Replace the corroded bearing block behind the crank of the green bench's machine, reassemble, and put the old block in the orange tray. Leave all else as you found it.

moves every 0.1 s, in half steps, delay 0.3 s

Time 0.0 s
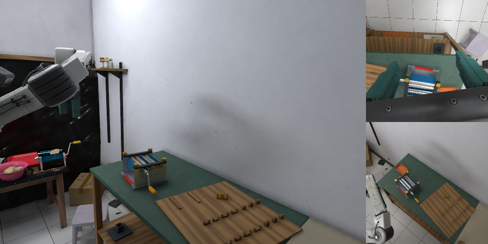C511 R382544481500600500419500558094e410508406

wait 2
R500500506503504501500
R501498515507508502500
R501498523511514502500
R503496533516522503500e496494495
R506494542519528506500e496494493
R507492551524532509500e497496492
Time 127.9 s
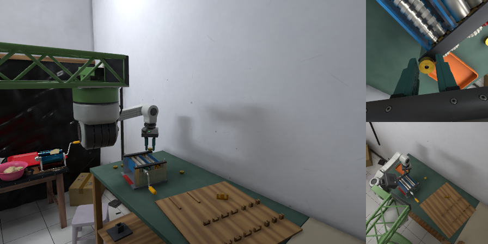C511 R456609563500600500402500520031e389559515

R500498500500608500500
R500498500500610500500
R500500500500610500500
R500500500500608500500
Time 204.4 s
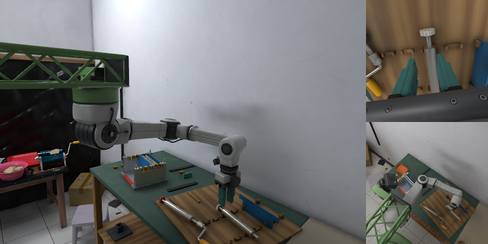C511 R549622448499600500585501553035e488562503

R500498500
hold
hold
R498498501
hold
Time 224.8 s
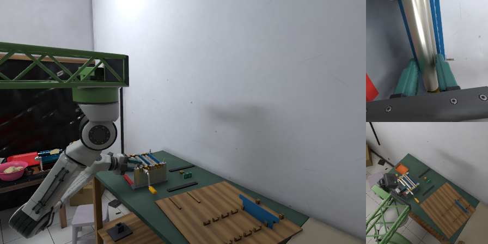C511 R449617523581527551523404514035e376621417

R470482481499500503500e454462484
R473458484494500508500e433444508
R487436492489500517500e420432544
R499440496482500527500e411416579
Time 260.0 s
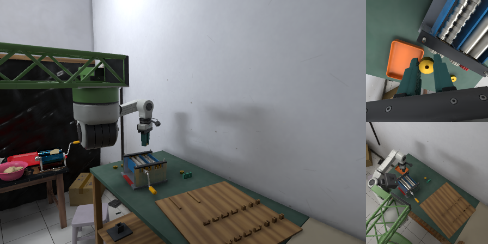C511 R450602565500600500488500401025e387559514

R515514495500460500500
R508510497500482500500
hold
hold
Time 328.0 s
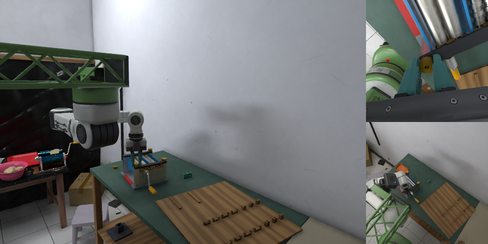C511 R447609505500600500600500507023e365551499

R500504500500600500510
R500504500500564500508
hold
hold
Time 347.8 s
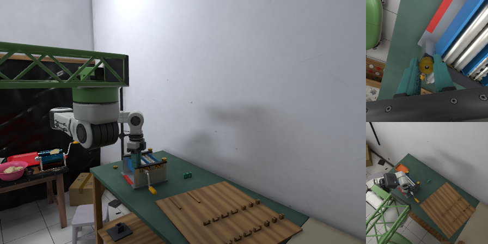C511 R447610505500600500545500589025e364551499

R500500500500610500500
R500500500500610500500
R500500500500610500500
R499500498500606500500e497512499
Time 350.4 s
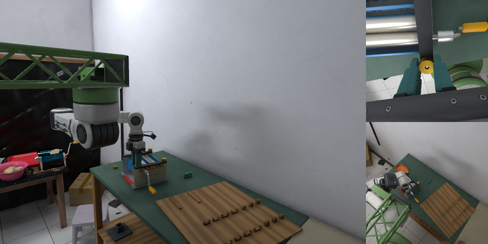C511 R447609505500600500563500422033e364552499

R499466503500496500500e503496501
R487458517500474500504
R468470543500436500500
R454484562500406500500
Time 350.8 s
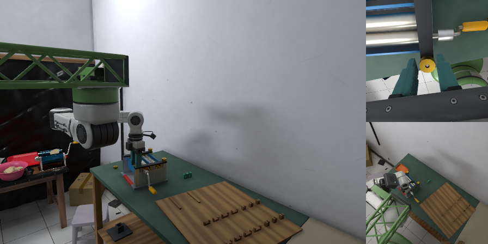C511 R446608506500600500563500422034e364551499

R448494571500392500500e470496468
R444500572500388500500e475496471
R444502572500388500500e479496476
R445502574500388500500e488498485
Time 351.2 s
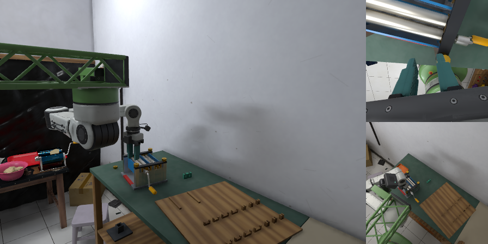C511 R439602515500600500593500463034e359550493

R447500573501388502500e493498492
R447500573501388502500e494498494
R447500573500390500500e497496497
R445502574500390500500
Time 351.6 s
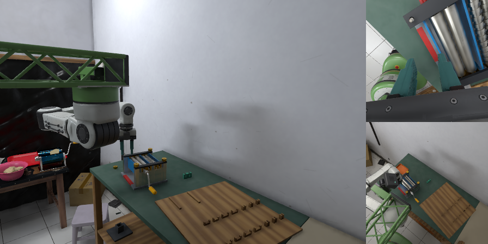C511 R427602531501600499590500544038e356550490

R445506574501388502500
R449528568501396502500
R456558557503408501500e509532507
R464586548503424501500e508542504
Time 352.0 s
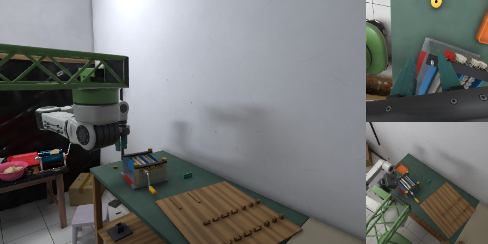C511 R416603547501600499528501596038e356550490

R471602538500440500500e513552506
R480598528500456500500e515554507
R488576519500470500500e512540504
R493548511503482501500
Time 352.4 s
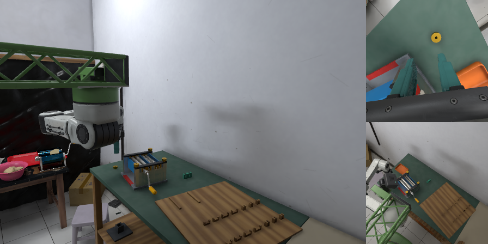C511 R406616559500600500465500594038e359559492

R495520504
R500504500
R500500500500500500500
hold
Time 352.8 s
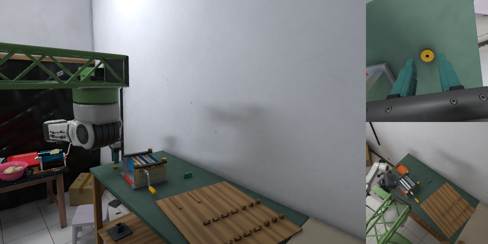C511 R404631562500600500447500585038e360565492

hold
R501510497
R501522497
R499528498
R500526500
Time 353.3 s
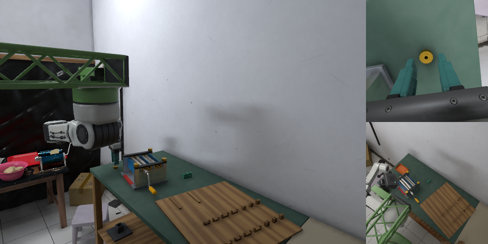C511 R404631562500600501447500585038e361565492

R502524499
R502520499
R500510500498500501500
hold
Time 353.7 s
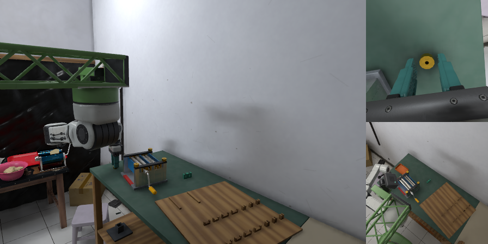C511 R404637562500600500447500585038e361569492

hold
R499498498500500500462
hold
hold
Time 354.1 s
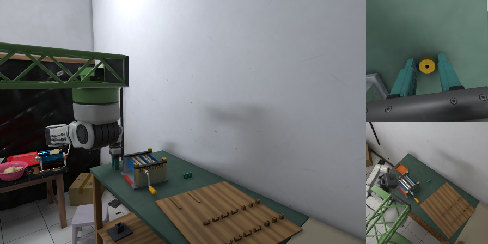C511 R404639562500600499447500585038e362569492

hold
hold
hold
R500500500
hold
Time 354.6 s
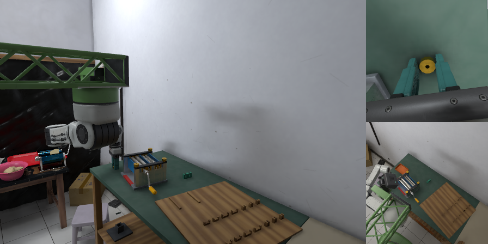C511 R404639562500600499447500585025e362569492

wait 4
R500502500
hold
hold
R500484500
R502464499502496499500
R505440496502476499500e489468498
R511426488500450500500e489462499
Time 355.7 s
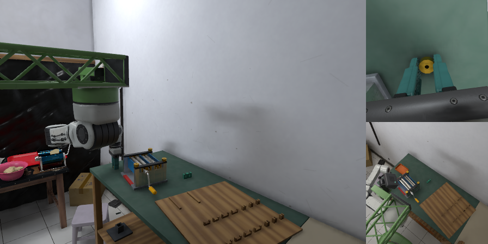C511 R404638562500600499447501585025e362569492

R517422481498422501500e491468499
R522426478497402499500e493474498
R524430477499394498500e496476501
R524432477500392500500e496478499
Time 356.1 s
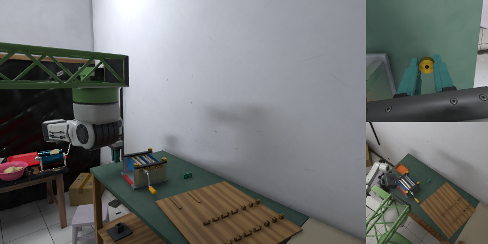C511 R406624560500600500421500562025e359562492

R525442474498392501500e499482503
R525450474498392501500e498486501
R524462477500392500500e501492502
R524472477500392500500e501496502
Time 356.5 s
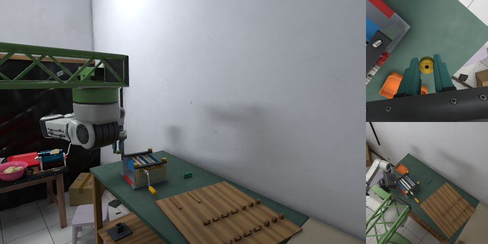C511 R411609555500600500401500488025e358558492

R526482476499392498500e500504500
R525486474499392498500e503500503
R523492475500390500500e498478501
R523498475500392500500e498480501
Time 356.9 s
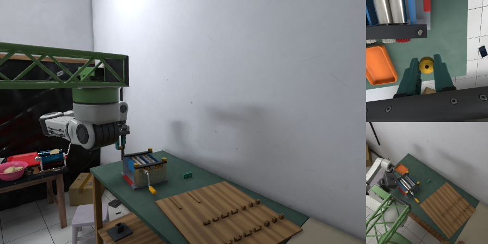C511 R416603550500600500439500421025e359557492

R520500478500400500500e501494502
R519504481499412498500e503510501
R514510487499436498500e503510501
R509514490500462500500e503510501
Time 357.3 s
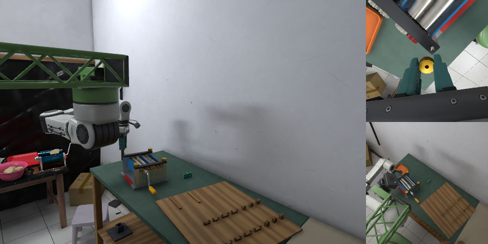C511 R421602545500600500512501401025e358554492

R504510494500482500500
hold
hold
hold
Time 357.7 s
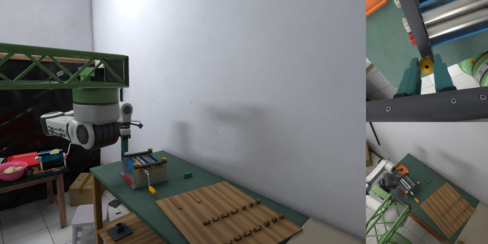C511 R424605542500600500543500410025e359556492

R498508501
R498516501
R498520501
R498518501
R500512500
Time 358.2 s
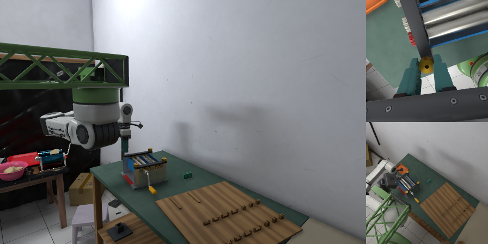C511 R423606542500600500544500410025e359557492

hold
hold
R498502501500542500500
R498504501501586502500e501490502
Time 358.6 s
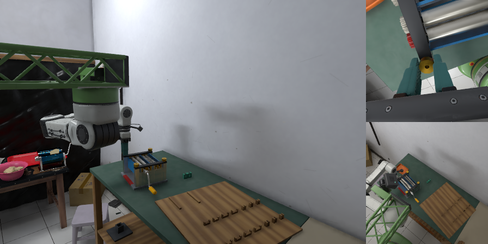C511 R423609542500600500544500410024e359559492

R498504501501606502500
R498504501500608500500e497490499
R498504501500608500500
R498504501501608502500e501490502
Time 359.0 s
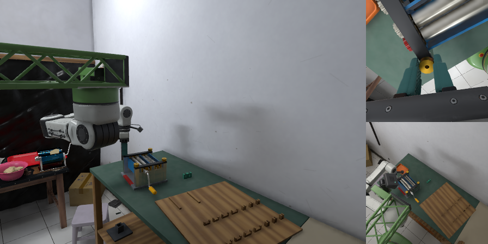C511 R423609542500600500506500400024e359558492

R498504501501608502500
R498504501500608500500e497492499
R498504501500608500500
R498504501503608501500e500492500
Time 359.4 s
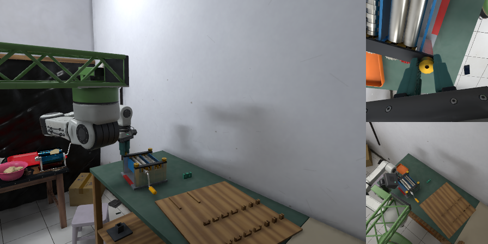C511 R423609542500600500433500425024e358556492

R500504500503608501500
R500504500500608500500e497492499
R500502500498608501500
R498502501500608500500
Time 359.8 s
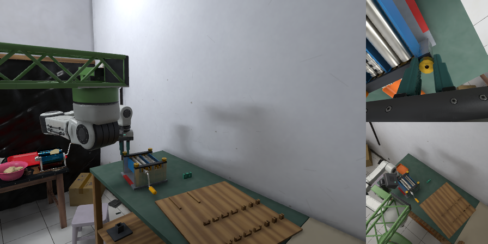C511 R423609543500600501400500494024e358554492

R498502501500608500500e500496500
R498502501501608502500
R498502501500608500500e497490499
R498502501500608500500
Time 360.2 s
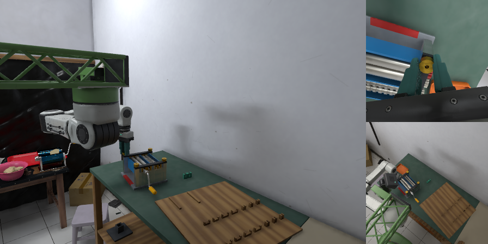C511 R423609543501600500425500567023e358553492

R498502501501608502500
R498502501502608499500e500492500
R498502501502608499500
R498502501503608501500
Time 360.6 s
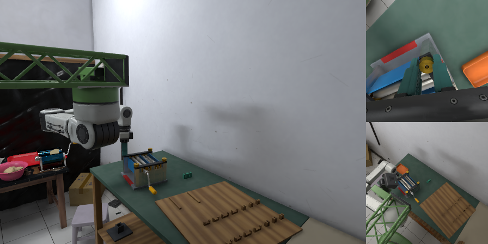C511 R423609542501600499494501600023e358552492

R498502501503608501500e500496500
R499504503502608499500
R499504503502608499500
R499504503502608499500e500494500
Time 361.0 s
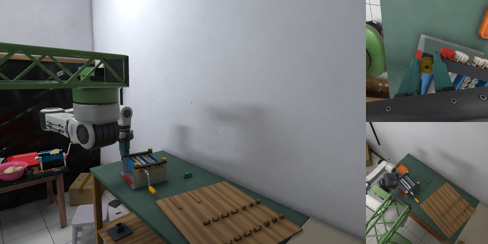C511 R423609542500600499567500575023e358551492

R499504503502608499500
R499504503502600499510
R499504503502564499508
R499504503502526499500
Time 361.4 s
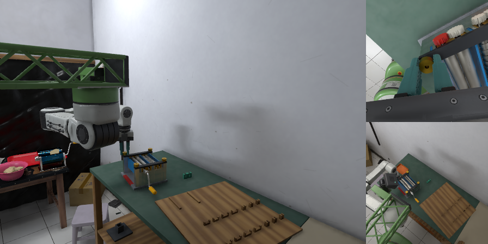C511 R423609542500600499600500506023e358549492

hold
R500500500500494500500
R502498499500456500500e500498500
R502498499500418500500
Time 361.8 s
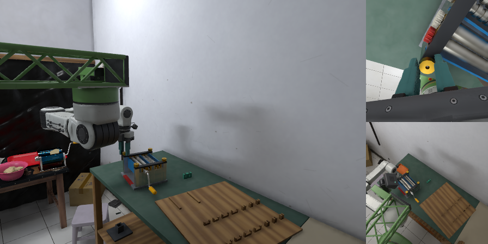C511 R423610543500600500595500468031e358550492

R499500498500398500500e497502497
R500500500500394500500
R500498500500394500500e500500500
R500498500500394500500
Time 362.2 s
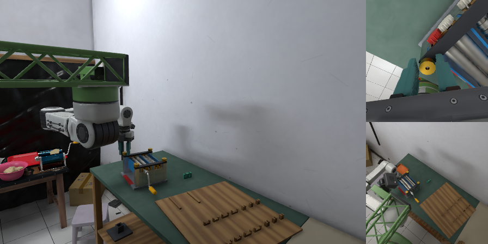C511 R423609543500600499600500508031e358550492

R500500500500392500500
R500500500500392500500e500500500
R500500500500394500500
R499498498500394500500
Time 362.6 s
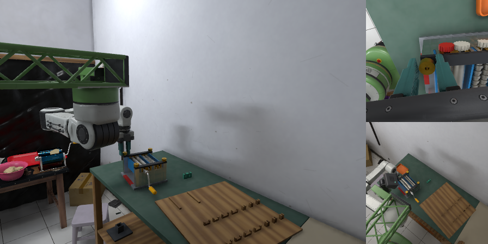C511 R423609543500600500565500576031e358552492

R500498500500394500500e503504501
R500500500498394501500
R500500500498394501500
R502500499500394500500e500504500
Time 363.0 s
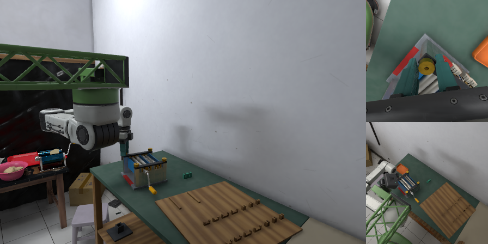C511 R423609543501600500492500600031e358552492

R500500500500394500500
R500500500500394500500
R500500500500392500500e500502500
R499498498500392500500
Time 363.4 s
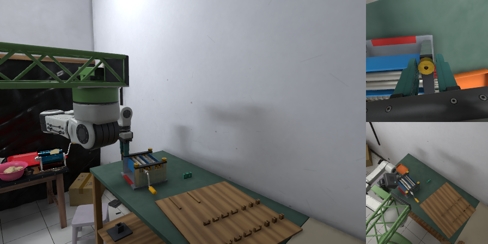C511 R423609543500600500424500565031e358553492

R499498498500394500500
R500500500500394500500e503508501
R500500500500394500500
R500500500500394500500e503508501
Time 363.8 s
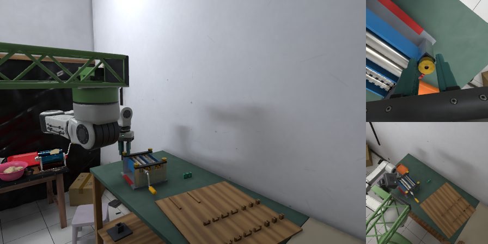C511 R423609543500600501400500492031e358555492

R500500500500394500500
R500500500500400500500e500504500
R500500500500436500500
hold
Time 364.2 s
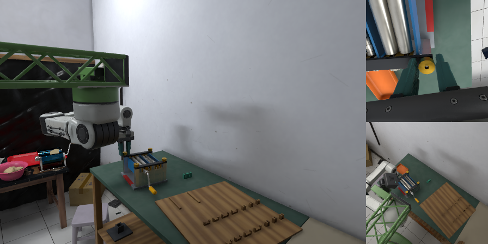C511 R423609543500600501435500424031e359557492

hold
R500498500499500498469
hold
R499500498500500500500
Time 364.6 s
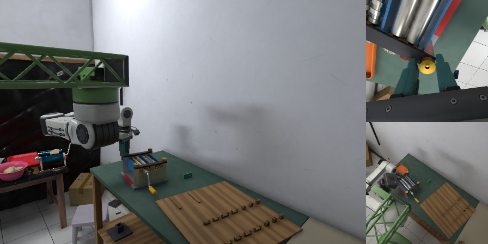C511 R423609543499600500468500405031e359557492

hold
hold
hold
R500498500500508500500
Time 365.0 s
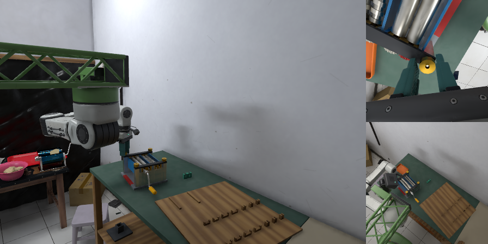C511 R423609543500600500468500405027e358557492

R500498500500544500500
R500498500500582500500
R500498500500602500500e501488502
R500498500500606500500
